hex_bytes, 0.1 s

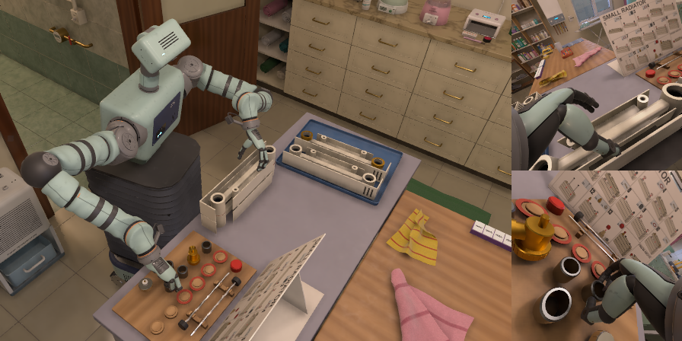R -209 1106 654, 0 100 0, 76 0 -65, 17, tips 14 19 90, 14 61 91, 5 36 60. L 18 971 1048, -30 91 -29, -82 -9 57, 69, tips 13 2 104, 18 -79 105, 3 -79 106. Base. Camera 1968, 3 69 72, 100 -4 0

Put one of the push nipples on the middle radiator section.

800800800800800800FCA7FF8147FF8017F48028008017EB70284677E8187997F02C8800800800800800800800800800800800800
